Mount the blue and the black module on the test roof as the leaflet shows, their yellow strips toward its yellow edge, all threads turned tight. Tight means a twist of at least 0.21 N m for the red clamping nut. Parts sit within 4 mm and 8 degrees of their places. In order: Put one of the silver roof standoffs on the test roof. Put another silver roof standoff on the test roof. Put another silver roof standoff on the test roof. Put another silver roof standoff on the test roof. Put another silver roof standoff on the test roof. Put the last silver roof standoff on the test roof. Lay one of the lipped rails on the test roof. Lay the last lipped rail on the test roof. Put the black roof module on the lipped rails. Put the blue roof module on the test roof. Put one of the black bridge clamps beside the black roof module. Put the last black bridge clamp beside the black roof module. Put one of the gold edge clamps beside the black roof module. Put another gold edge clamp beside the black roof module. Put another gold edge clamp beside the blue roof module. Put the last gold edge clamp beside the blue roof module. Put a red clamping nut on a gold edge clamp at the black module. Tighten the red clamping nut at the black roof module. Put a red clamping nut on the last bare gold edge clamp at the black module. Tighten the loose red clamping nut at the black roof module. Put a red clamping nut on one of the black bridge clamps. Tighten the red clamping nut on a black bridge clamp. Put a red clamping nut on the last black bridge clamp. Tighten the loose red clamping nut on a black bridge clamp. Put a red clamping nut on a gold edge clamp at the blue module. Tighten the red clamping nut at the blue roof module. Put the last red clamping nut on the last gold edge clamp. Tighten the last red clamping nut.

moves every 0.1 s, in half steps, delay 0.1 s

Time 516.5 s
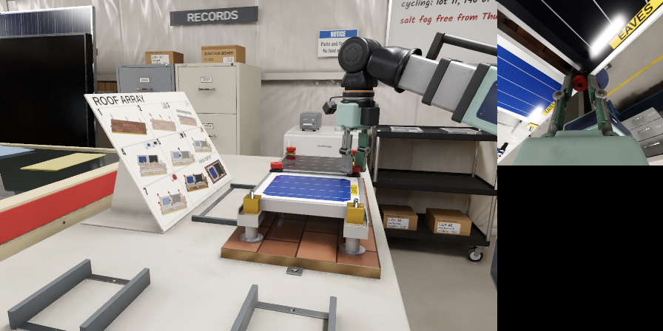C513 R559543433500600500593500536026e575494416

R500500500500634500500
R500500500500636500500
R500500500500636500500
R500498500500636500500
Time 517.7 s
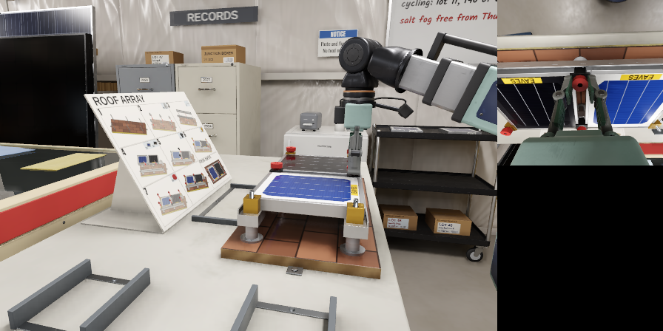C513 R559543433500600500463500407026e576494416

R500498500500638500500
R500498500500638500500
R500498500500638500500
R500498500500636500500
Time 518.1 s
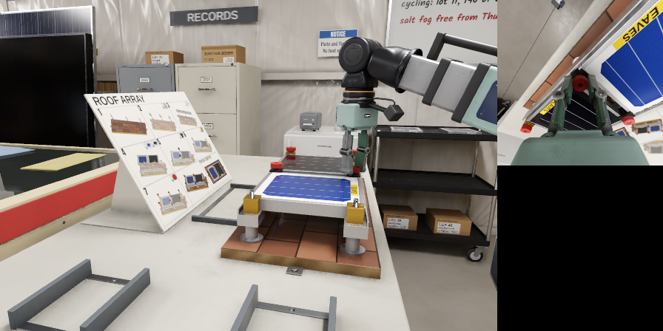C513 R559543433500600500408500461026e576494416

R500498500500636500500
R500498500500636500500
R500498500500636500500
R500498500500636500500
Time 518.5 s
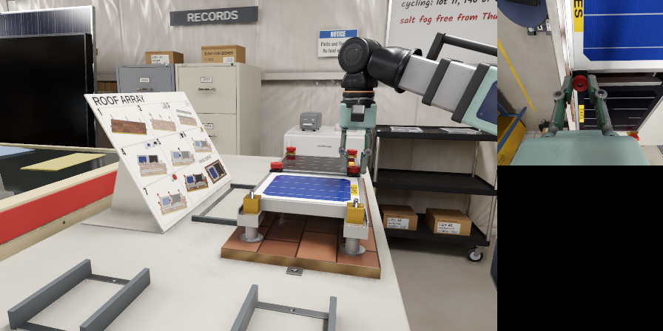C513 R559543433500600500407500537026e575494416

R500498500500638500500
R500498500500638500500
R500498500500638500500
R500498500500636500500
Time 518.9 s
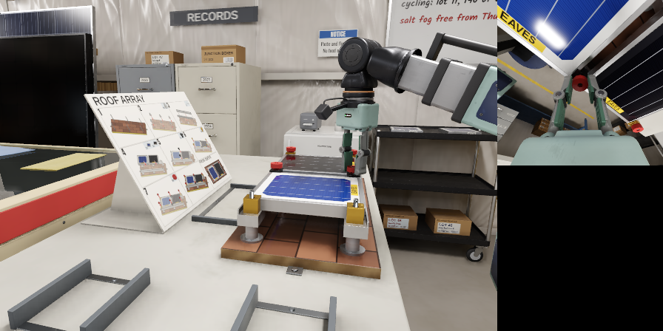C513 R559543433500600500460500592026e575494416

R500498500500636500500
R500498500500630500510
R500498500500594500508
hold
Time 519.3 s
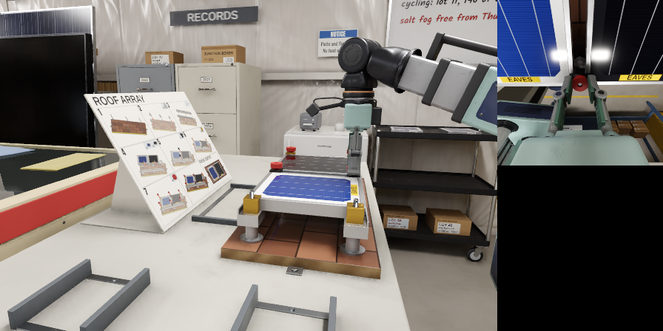C513 R559543433500600500536500593026e575494416

hold
R500500500500498500500
R500500500500458500500
R500500500500416500500
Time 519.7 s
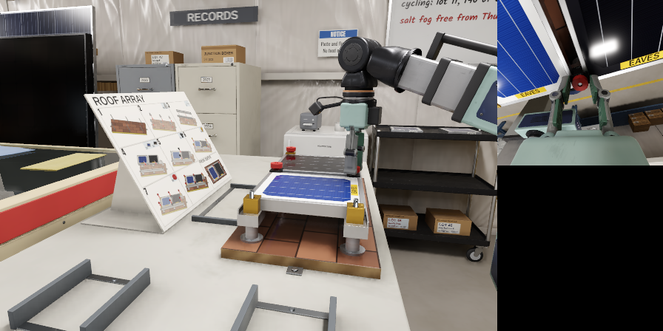C513 R559543433500600500555500584034e575494416

R500500500500384500500
R500500500500370500500
R500500500500364500500
R500500500500362500500
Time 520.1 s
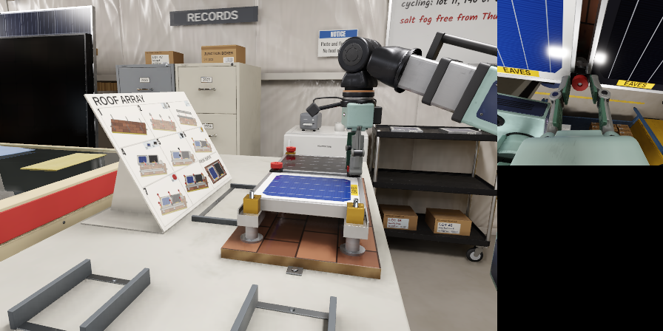C513 R559543433500600500503500600034e575494416

R500500500500362500500
R500500500500364500500
R500500500500364500500
R500500500500364500500
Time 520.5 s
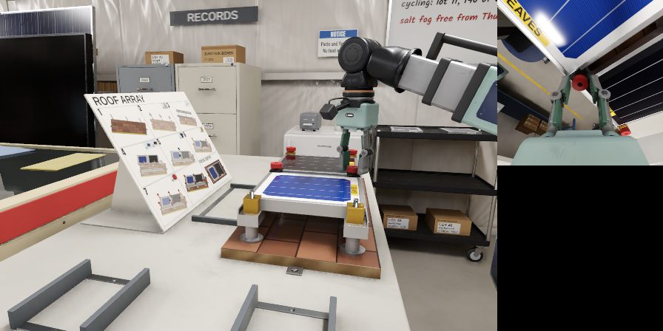C513 R559543433500600500431500573034e575494416

R500500500500364500500
R500500500500364500500
R500500500500364500500
R500500500500364500500
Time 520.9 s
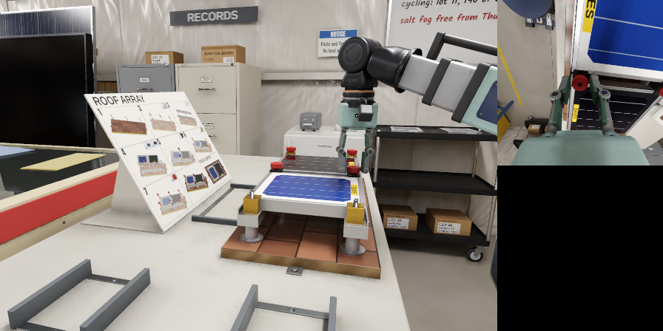C513 R559543433500600500400500503034e575494416

R500500500500364500500
R500500500500362500500
R500500500500362500500
R500498500500362500500
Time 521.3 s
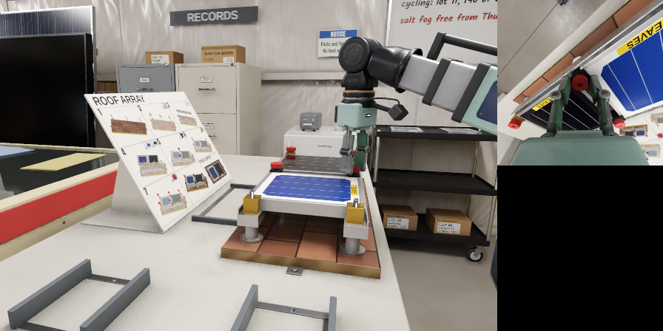C513 R559543433500600500427500432034e576494416

R500498500500364500500
R500500500500364500500
R500500500500364500500
R500500500500364500500
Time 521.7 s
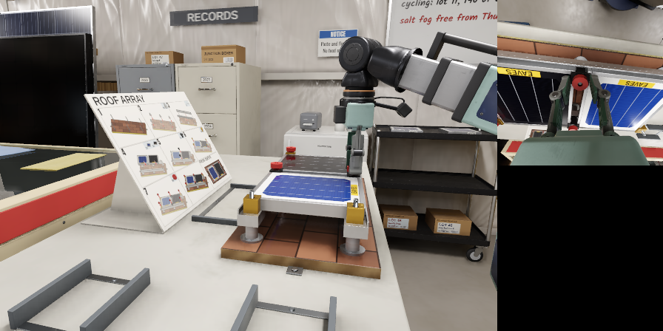C513 R559542433500600500496500400034e576494416

R500500500500364500500
R500500500500364500500
R500500500500364500500
R500500500500362500500
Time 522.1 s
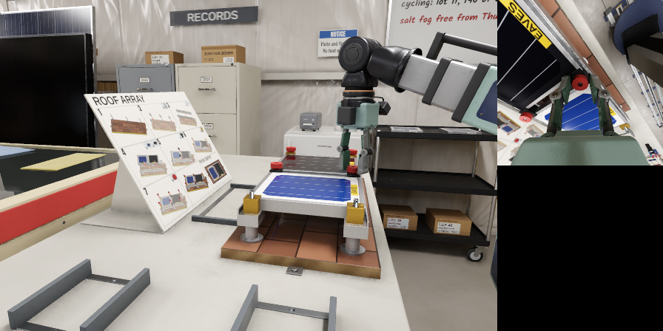C513 R559542433500600500567500426034e576494416

R500500500500362500500
R500500500500364500500
R500500500500364500500
R500500500500370500500
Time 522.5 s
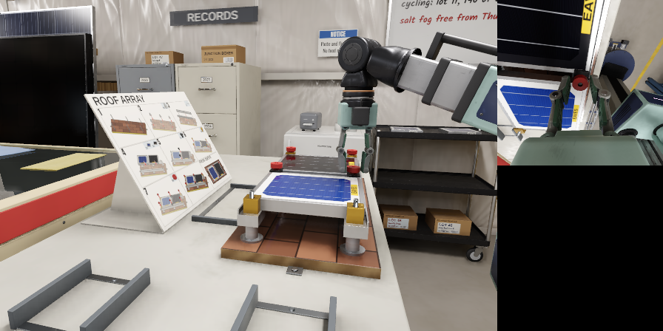C513 R559542433500600500600500495034e575494416

R500500500500406500500
hold
hold
R500500500500494500486
